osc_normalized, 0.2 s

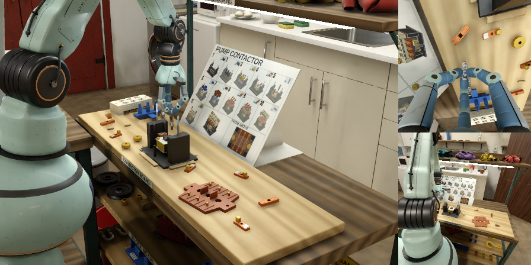R 425 196 95, 0 0 -100, -75 66 0, 8, tips 0 -13 146, 11 6 146, -11 5 146. Base. Camera -238 -1069 589, 48 79 -37, 86 -52 0

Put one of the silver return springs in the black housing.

[-0.020, -0.059, 0.150, 0.014, 0.000, -0.014, 1.00, 0.000, 0.000, 0.000, 0.000, 0.000, 0.000, 0.000, 0.000, 0.000, 0.000, 0.000, 0.000]
